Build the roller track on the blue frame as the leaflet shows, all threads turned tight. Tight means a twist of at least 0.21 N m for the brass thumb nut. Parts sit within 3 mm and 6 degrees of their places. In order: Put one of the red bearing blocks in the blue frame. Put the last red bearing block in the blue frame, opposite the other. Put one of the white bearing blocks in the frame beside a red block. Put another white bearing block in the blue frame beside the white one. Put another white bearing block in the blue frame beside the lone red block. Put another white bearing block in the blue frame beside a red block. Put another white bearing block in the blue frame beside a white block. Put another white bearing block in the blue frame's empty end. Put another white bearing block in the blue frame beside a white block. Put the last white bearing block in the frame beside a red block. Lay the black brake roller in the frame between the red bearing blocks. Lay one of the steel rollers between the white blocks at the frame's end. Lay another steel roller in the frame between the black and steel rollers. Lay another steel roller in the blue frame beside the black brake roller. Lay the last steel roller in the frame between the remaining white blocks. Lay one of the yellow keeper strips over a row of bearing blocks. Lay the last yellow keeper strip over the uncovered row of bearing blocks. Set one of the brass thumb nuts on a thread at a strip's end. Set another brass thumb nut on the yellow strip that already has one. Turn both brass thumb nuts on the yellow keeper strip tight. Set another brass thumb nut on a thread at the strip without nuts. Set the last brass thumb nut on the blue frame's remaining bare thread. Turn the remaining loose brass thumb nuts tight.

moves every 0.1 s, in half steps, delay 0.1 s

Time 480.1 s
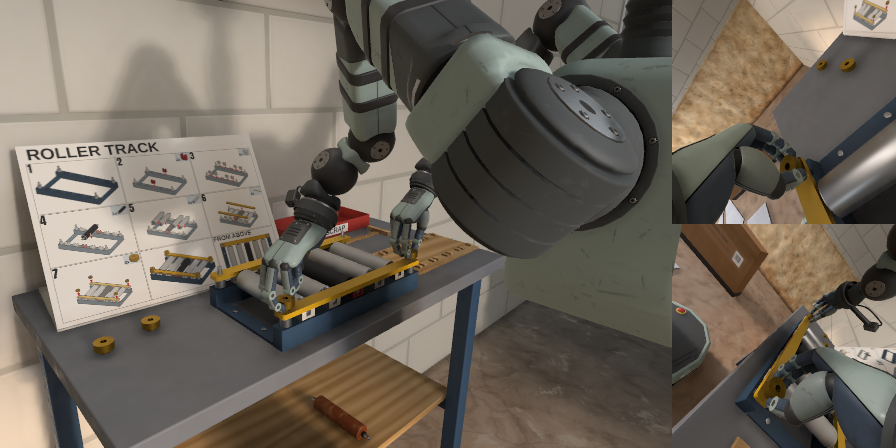C517 R536579456500600500421500438018t510524604i520555605m504554604r492535549e598476466 L482580404500600500569500572017t517476604i520448605m504446605r492466549e506477385

R501498490501614499500m500494498r500501499 L501498490501612499500t493486496i499504499e503464472
R500500492500602500500t507522492i499491497 L501498490501600499500t493487496m500506498r500499499e490472470
R499500490500588500500r500501499 L500498489501588499500
R499500490501580499500 L500500489499580499500t493486495m500507497
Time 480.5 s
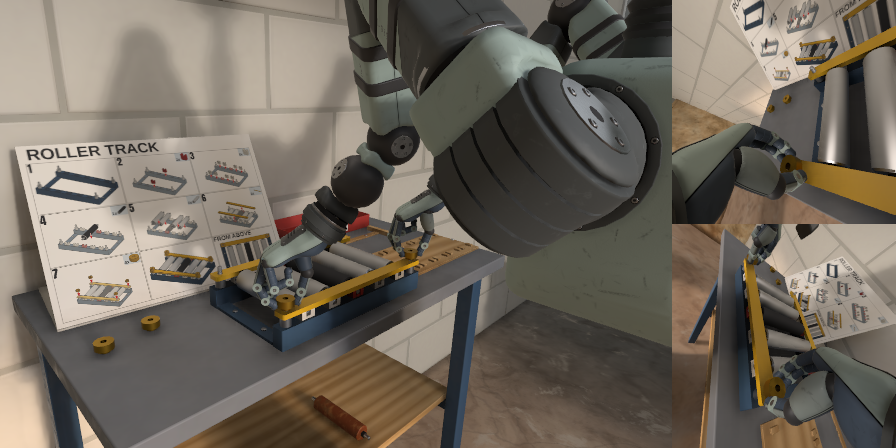C517 R536579457500600500402500521019t512524604i519556605m504554604r492536547e596471461 L483579404500600500600500493018t516477604i520447605m505445605r492465547e506469378

R497500491501576499500t506524491i499488496m500492497 L499500490499576499500t493484494i499505498
R497498491501572499500t507527489i498486496m500490496 L499500490501574499500t493483494i499506498m500509496e442488444
R497498491501572499500t507528488i498485495m500489495 L500500489503572497500t494481494i499507498m499510496
R496498493503572500500 L499498490500572497500t495479492i498509497m499512495
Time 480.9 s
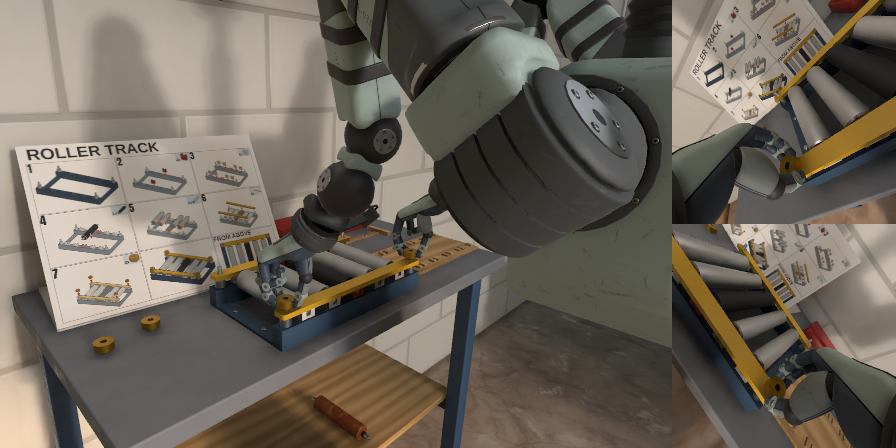C517 R536579456501600500427501569018t512524604i520556605m504554604r492536547e573465443 L483579404499600500581500441018t515476604i521447605m506444605r492464547e495466367

R496498496503572500500t506527489 L499500490500572497500t495479492
R496498496501572501500i498485495m500490496 L499500493501572499500e413526389
R494498497501578501500e456520462 L499500493501578499500e444520412
R494498497501586499500t506525490i498486496m500491497e465526490 L497498494501586499500i498510497m500514494e469510440
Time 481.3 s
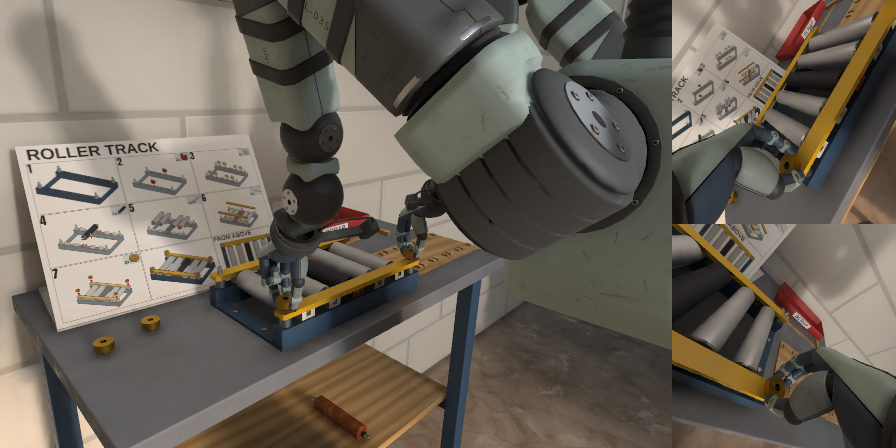C517 R536579456500600500472500596018t512524604i520556605m504554604r492536547e559466429 L483579403500600499541499409017t514475604i520446605m505443606r492464547e479470347

R494498500501594499500t506524491i498487496 L496498496503594497500
R496498501503604500500t505523491 L497498497503604497500e475522472
R494498500503612500500i499488496m501493497 L497498497503610497500t498481493i498509497
R496498501503616500500t505522492 L496498499501614499500t499482493
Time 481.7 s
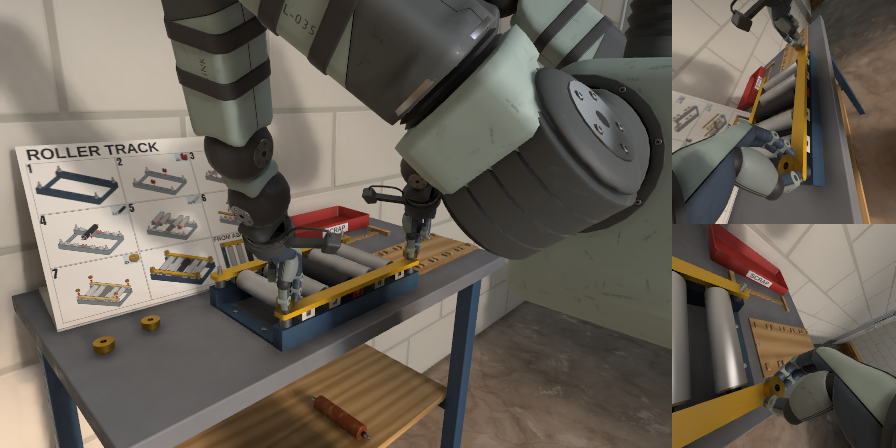C517 R536579455500600500541500591018t513524604i519556605m504553605r492536547e553473429 L483580403500600500472500404017t511475604i520447605m507442606r492464547e474473342

R497498503500616500500 L496496501501616499500
R497498503500616500500 L499496501501616499500
R500498503503616500500 L499496501501616499500
R500498503503616500500 L500496503500614500500t501482493i499508497m498515494
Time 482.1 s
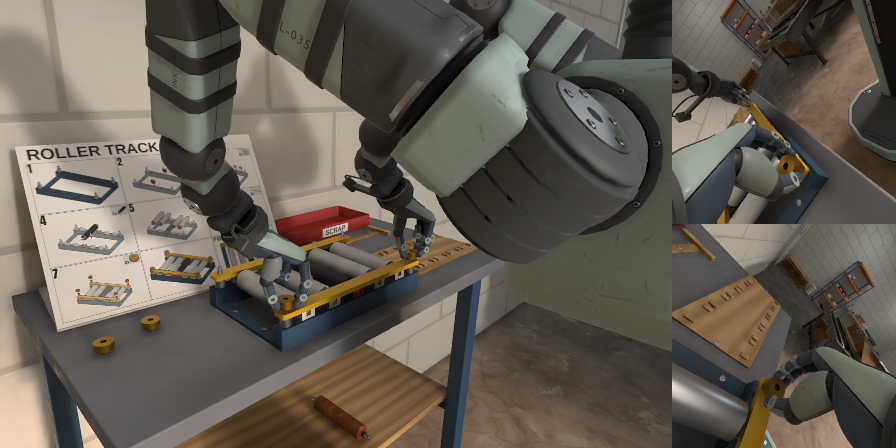C517 R536579455500600499591500540019t512524604i520556605m505554605r492536547e551479434 L483580402500600500415500448018t511475604i520447605m507442606r492464547e475477351

R500498503501616501500 L500496503500614500500
R503500503500616500500 L503496503500616500500t502481493i499508498
R504500501500616500500 L504496501500616500500t502480493i498508498m499516494
R504500501500616500500t503522491i498486495m500491496 L504496501500616500500i498507498
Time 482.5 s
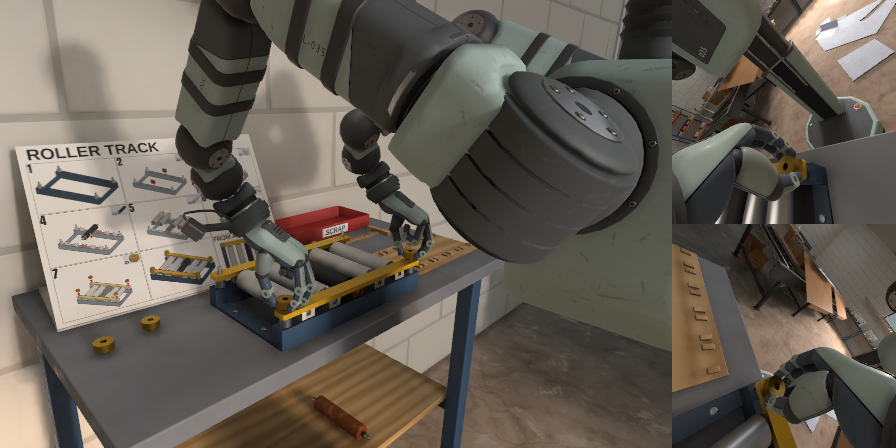C517 R535579455500600499586500450018t514525604i520557605m505554604r492536547e560490454 L482580403500600500408499538017t511475604i521448605m505443606r492464547e488481376

R506498500500602500500 L506496500499600499500t501482494i499506498m500513495r499499500
R506498500500562500500t503523490i498485495 L506494500499558499500t500486496i499504499m501511496
Rt504525490m500490496 Lt499484495
Rt506526489i498485495m499488495 L503496497501504499500t497483494i499505498
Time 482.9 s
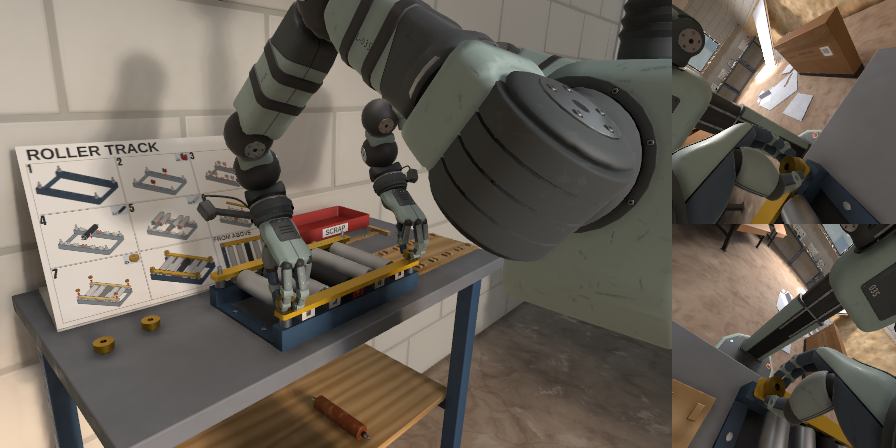C517 R535579456499600499544499410018t512525604i520556605m505555604r492536547e574497467 L482580403500600499443500582018t514477604i520447605m505444606r491464547e502482386

hold
Rm499489495 L506496497t497489497i500502499m500507497
Lt498488496m500508496
Rt504525490m501491496 Lt498484495i499504499m500510496
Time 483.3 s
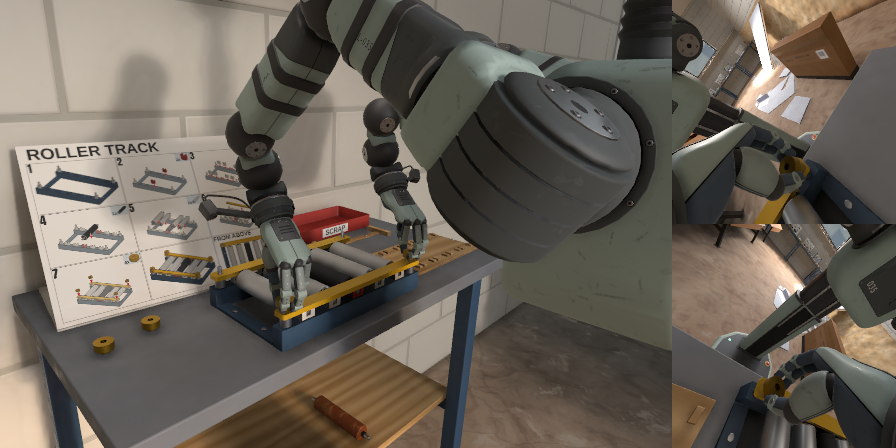C517 R535579456500600499544499410018t513525604i519557605m504554604r492536547e574497467 L482580403500600500444500583018t513477604i520447605m505444606r491463547e502482387

Rt503517494i499490497m500494497 Lt499489497i499503499m500507497
R506500497501502499500t501504499i500498499m500498499 L504498499500502500500t500497500i500501500m500502500
Rt500499500i500501500m499500500 Lt500501500i500499500m500499500
R506500497500496500500m500501500 L504498499500494500500
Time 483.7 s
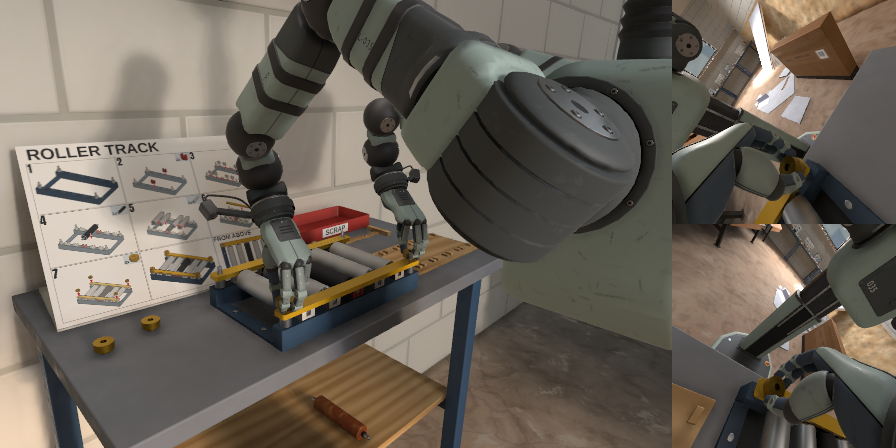C517 R535579456500600500543500410020t513523604i520557605m504554604r492536547e574497467 L482580403500600500445500584020t514478605i520447605m506444606r491463547e503482387

R504502499500476500500i500501500m500501500 L503500497501476501500t499500500i500498500m500499500
R503502497500436500500t501500500i500502500m500502500 L503502497501436501500t499500500m500498500
R500500497500402500500t501498500i500504500m500504500 L501500496500402500500t499503500i500496500m500496500
R499496496500386500500t501493500i500507500m501507500r500499503 L499500496501386499500t499507500i500491500m500493500r500501503
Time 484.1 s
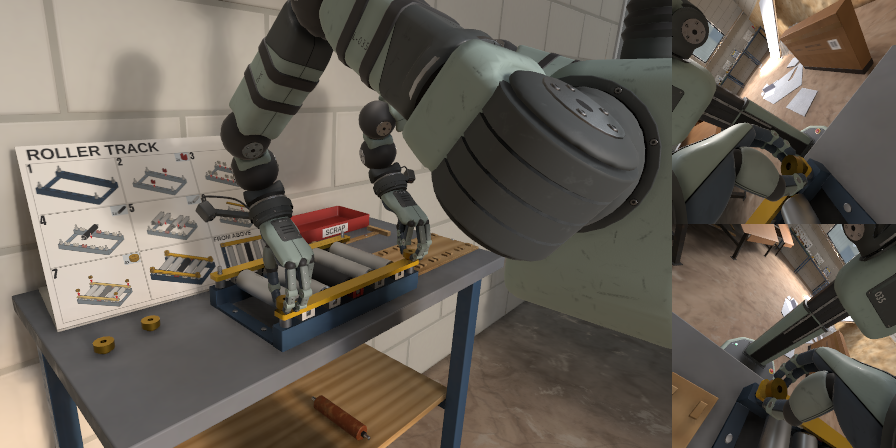C517 R536579456500600499569500427024t513521604i520559605m504557605r492536547e561492457 L483580404499600500422499562024t513480605i521444605m506442606r491463547e490481378

R499496496500384500500t500493500i500505500m501508500r500498505 L500500494500384500500t500507499i499491500r501502505e413492398
R503496497500384500500t500495500m501505500r500498506 L504498499500384500500t500503499i499495500r501502505
R506498500499384501500t499498500i500500501r500499505e472456421 L506496500500384500500m500499500r500502505
R504500501499384501500r500499504 L506496500499384501500t500499500r500501504
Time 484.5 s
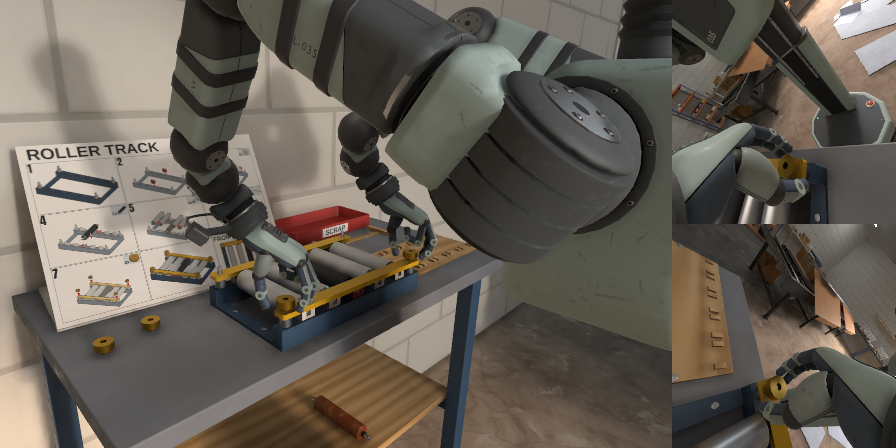C517 R535579455501600500600499503037t513515604i520564605m505564605r492534552e551483438 L482580403500600500402500482037t513486604i520436605m506436606r492466552e476478356

R503500500499386501500i500499500 L504498501499386501500
R503498500500386500500m500499501e512462469 L503498503500386503500
R503498500500384500500r500500501e520466489 L501498501501384501500
R503500500499384501500 L503498500500384500500
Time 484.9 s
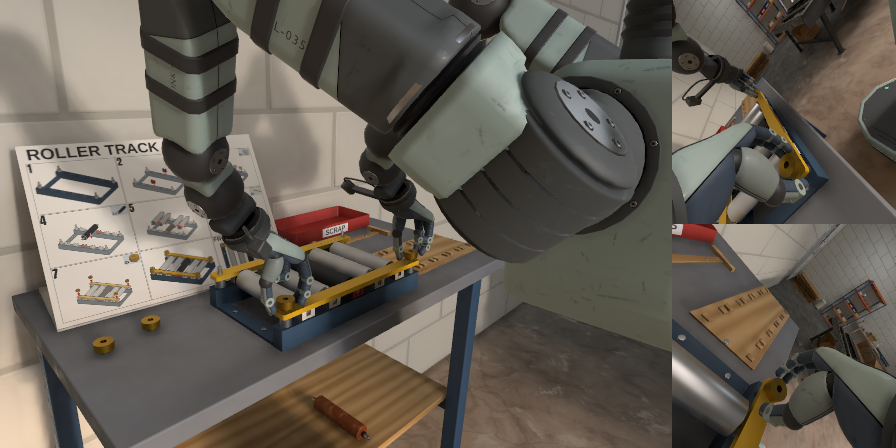C517 R535579455501600500564499577037t513514604i520563605m505564605r492533555e553474431 L482580403500600500448500415036t513485604i520437605m506436606r492466555e474474342

R501500499499390501500 L503500500499388501500
R501498499500402503500 L501500501500402503500
R503498500500414503500 L500498503500414503500e534478554
R503500500499422501500 L500498500499420501500
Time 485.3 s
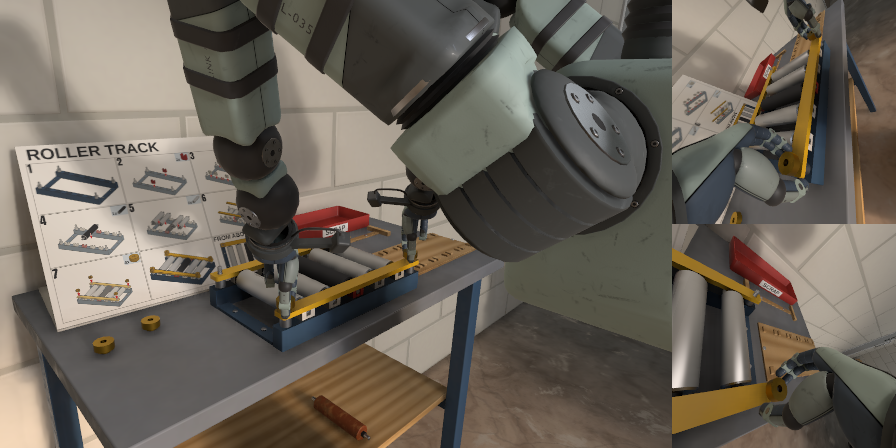C517 R535579455501600500500500600036t513514604i520563605m505563605r492534556e557469430 L483580403500600500513500401036t513485604i520437605m506436606r492466555e477470344

R501500499499424501500 L500498500499422501500
R501500499499426501500e559492563 L501498501500426503500
R503498500499428501500 L501498501501426501500
R503498500500430503500 L501498499501426501500e577506578
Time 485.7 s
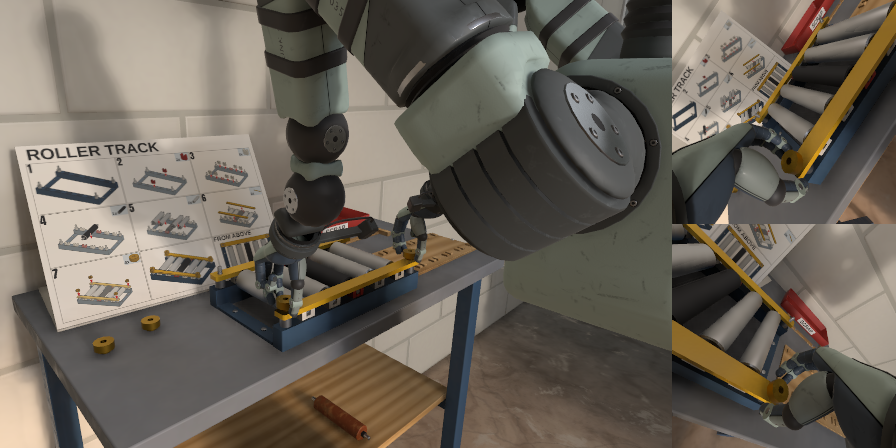C517 R535579455501600500442501581036t513514604i520563605m505563605r492534556e571466444 L483580403500600499568500427036t513485604i520437605m506436606r492466555e497465368

R501500499501428501500 L500498500500426503500e546518556
R500500497500428500500 L500500500499428501500
R499500496500424500500 L499500499500424500500
R500498497500418500500e572522536 L500498497501418501500e512524533
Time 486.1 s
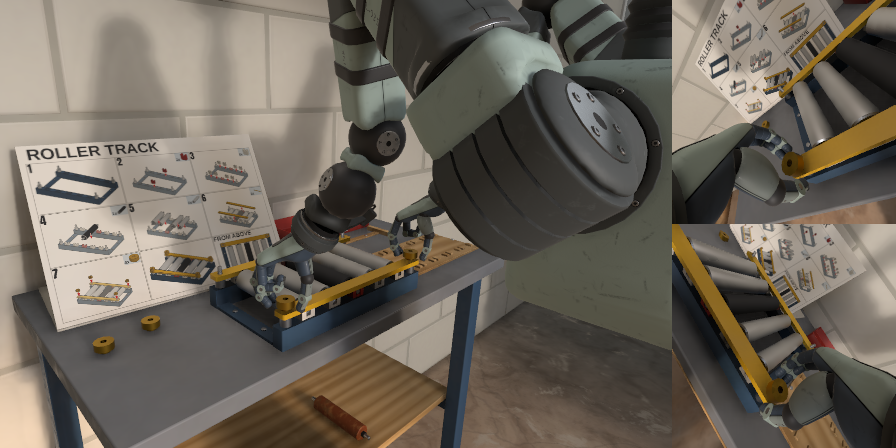C517 R536579455500600500412500548036t513514604i520563605m505563605r492534556e590470459 L483580403500600499594500465036t513485604i520437605m506436606r492466555e505467376

R500498497500410500500e538512516 L501498499501412501500e493532527
R497498497500398500500 L497500497500400500500
R497500497499388501500 L497500497499390501500
R501498499500384503500 L501500499499384501500
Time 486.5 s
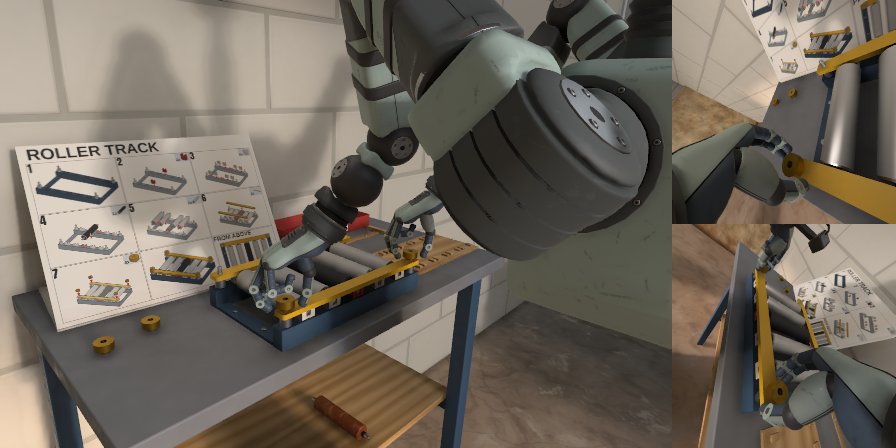C517 R535579455501600500401501486036t513514604i520563605m505563605r492534556e601474464 L483580403500600500596500529036t513485604i520437605m506436606r492466555e506473382

R503498500501382501500 L503500497500384500500
R503498497500382500500 L500500494500384500500
R500498494500384500500 L497500494500384500500
R500498494500384500500 L501500496500384500500e459542501
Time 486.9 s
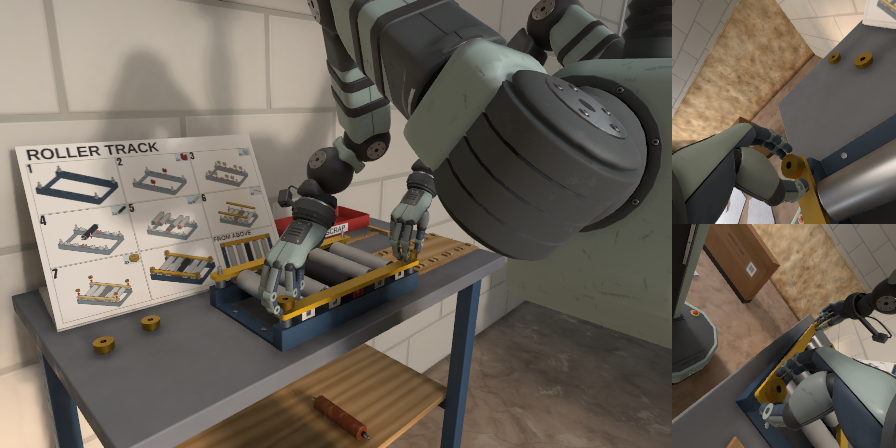C517 R536579456499600500455500411036t513514604i520563605m505563605r492534556e586478463 L483580403500600500532500595036t513485604i520437605m506436606r492466555e499485386

R501498496500384500500 L503500497500386500500
R503498497499384499500 L503498497500386500500e434530467
R503498497500384500500 L501500496500386500500
R500498497500386500500 L501498496500386500500
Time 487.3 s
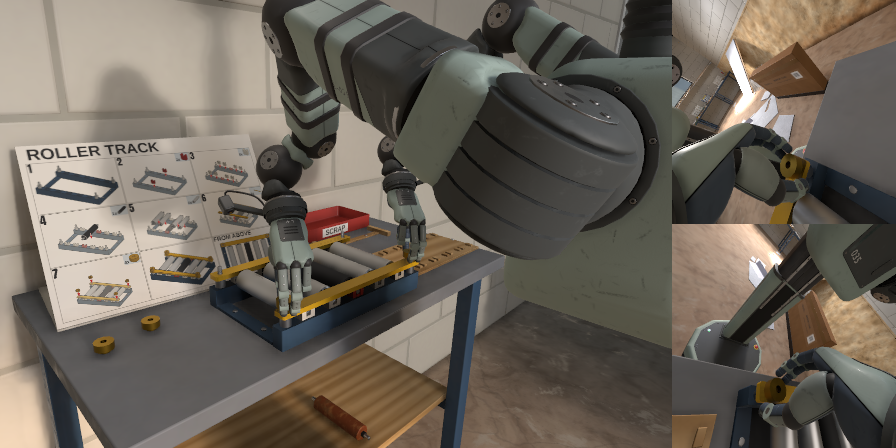C517 R536579456499600500527500404036t513514604i520563605m505563605r492534556e569479455 L483580403500600500459500591036t513485604i520437605m506436606r492466555e490489382

R500498497500396500500 L500498494500394500500
R500498497501436499500 L500498494500434500500
R501498499
R506500503500498500500
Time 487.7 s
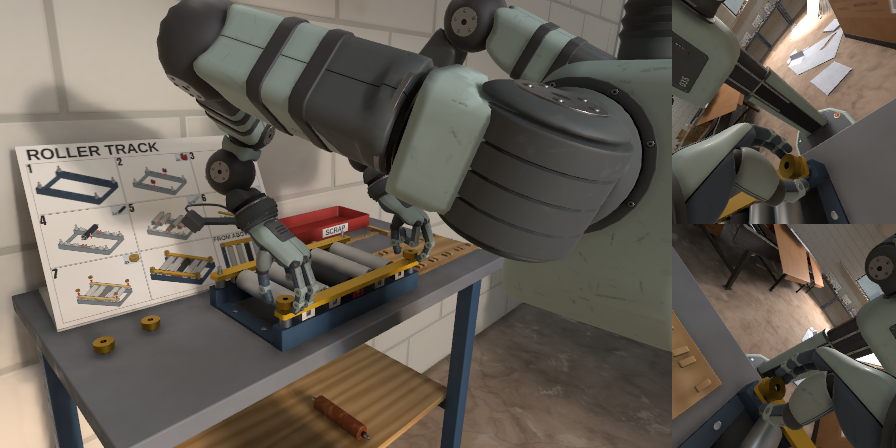C517 R535579455500600500583500444036t513514604i520563605m505563605r492534556e551480436 L482580402500600500410500543036t513485604i520437605m506436606r492466555e470498364

hold
hold
hold
R501498496 Lm500501499
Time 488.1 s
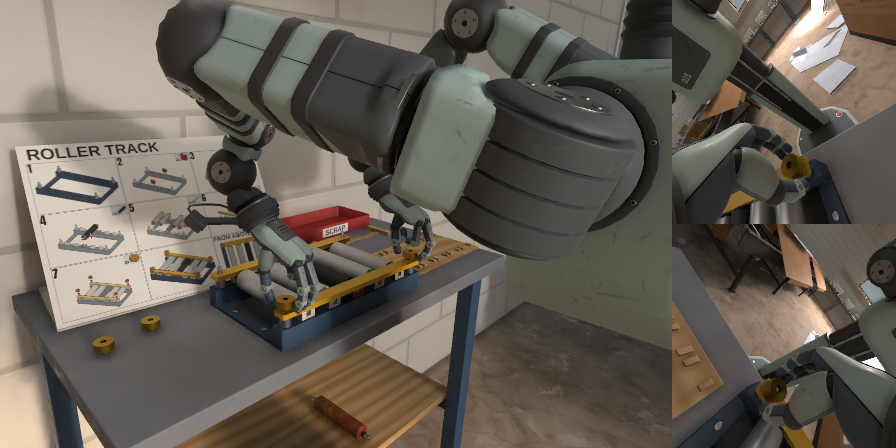C517 R535579456500600499583499444036t513514604i520563605m505563605r492534556e551481436 L483580403500600500410500543036t513485604i520437605m506436606r492466555e471498365

R504500499500502500500t500504500i500497500m500496499 L504498501500502500500t500497500i500503500m500505499
R506500503500504500500t500507500i500493500m500495499 L507498504500504500500t500493500i500507500m500507499
R504500504501504501500t500510500i500490500m500495500 L507498504500504500500t500490500i500510500m500506500
R504500501501506501500t500504500i500496500m500496500 L504500501500506500500i500504500m500504500
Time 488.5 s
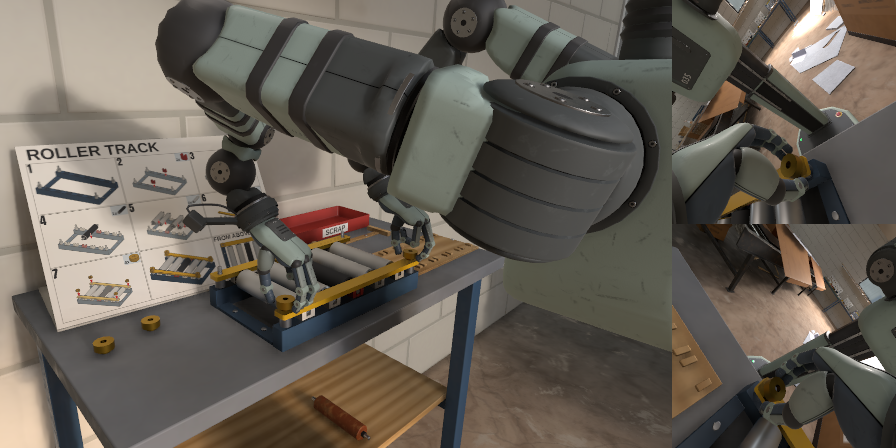C517 R536579456500600500582499443028t513519604i520559605m505560605r492534556e552481437 L483580404500600500411500545028t513482604i520441605m506441605r492466555e471498366

R503500497500510500500t500503500i500496500m500496500 L501500499500510500500t499500500i500504500m500504500
R500498497500522500500t500498500i500501500m500495500 L503498497500522500500t500495499m500502499
R501500499500558500500t501506499i500497500m500498500 L503500497500558500500t502481494i499511497m499508497r500500498
R501500499499594501500t502519494i499491497m500493497r500500498 L501500499500594500500t504467486i498517494m499514494
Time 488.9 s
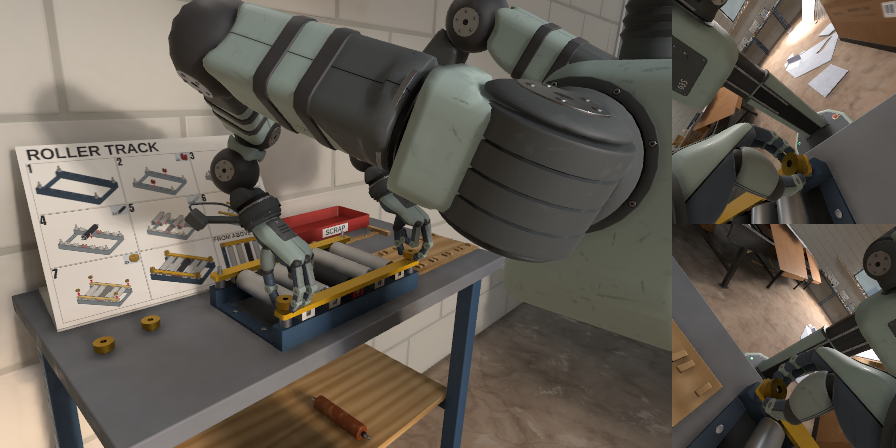C517 R535579456500600500574500432023t513521604i520557605m505557606r492534556e556480443 L483580404501600500417500556021t513479604i520444606m506445605r492466555e477495373

R504500501499610501500t503530488i498484495m500487494 L503498500500610503500t505465483i497519493m499515493r500500497e614454587
R506500500500614500500t504529488i497483494r500500497 L503498500501614501500t504471488i497517494m500513495
R504498496501616499500t507530487i497482494m499487494 L501498496501614499500t503474489r500500498
R501498496501616499500t509530486i497482493m499486493r500500498e610494552 L499498496500616500500t502473488i498519493r500500498
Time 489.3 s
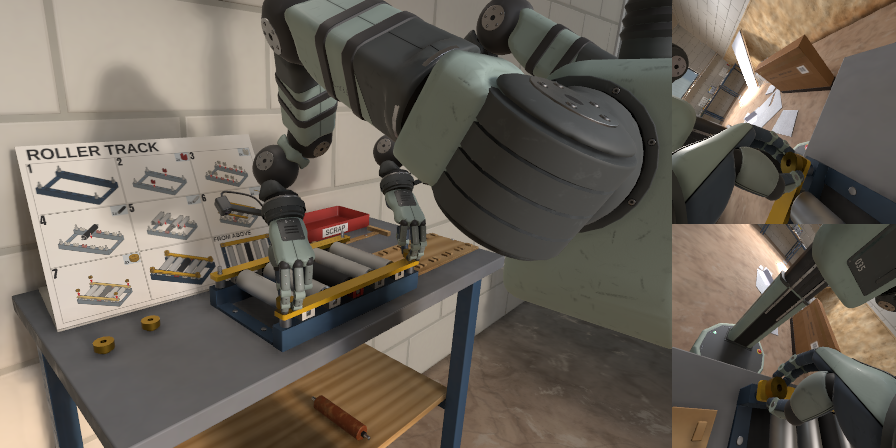C517 R535580456499600500514500401018t509525603i521555605m506555605r492534554e572479457 L483580404500600500472500596018t514475604i519443606m505445604r492466552e494487385

R501498496500616500500t509529487i497484494m499487494r500500498 L499498496500616500500t502475490i499517494m499512495r500500498e561464510
R501498496500614500500t509526490i497486495m500490496r500500498 L500498497501614499500t501482494i499513496m500508497r500500498e525470495
R500498494500616500500t509523491i498487495m500491496r500500498 L497498497501614499500t501485495i499512496m500507497r500500498e499474482
R500498494501616499500t509521493i499488496m500492497r500500498 L497498497501616499500r500499498e493472476
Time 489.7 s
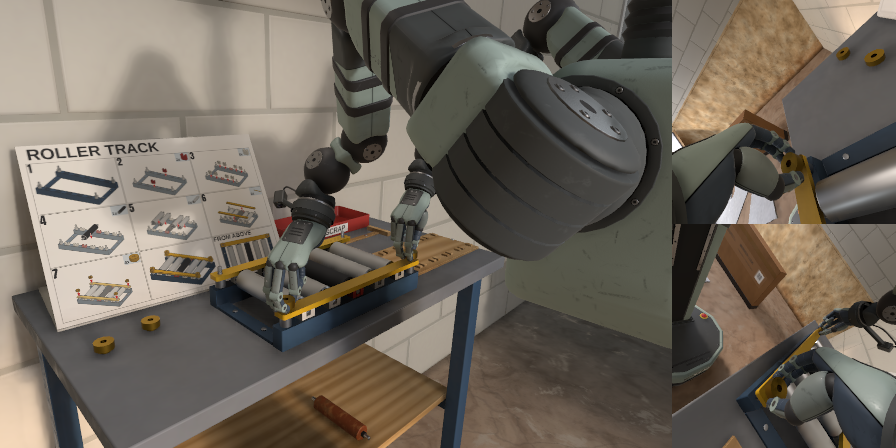C517 R536579456500600500435500424018t509524604i520555605m505554604r492534551e594478466 L483580404500600499553500585018t513476604i520444605m505445605r492466550e506479387

R500498494501616499500t508519493i498489496m500493497r500500498 L499498499501616499500t502483494r500499498
R501498493501612499500t508518494i498490497m499494498r500501498 L500498500501612499500t503479493i498512496m500508497
R501498493500600500500t508517494 L500498500501600499500t503476491i498514495m500510496r500499499
R500498494500586500500t507518494r500501499 L500498500501586499500t504474490i498515495m499511496
